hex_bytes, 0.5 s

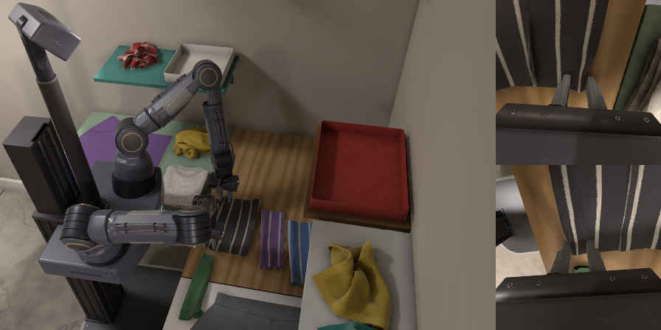R -170 1391 1007, 0 100 1, 98 0 -22, 25. L -119 1391 1234, 0 100 0, -98 0 22, 25. Base. Camera 2154, -1 70 72, 100 2 0

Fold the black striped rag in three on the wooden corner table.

7FE82A7F58057F27FDDAB8027D47F5800800800D41800800800
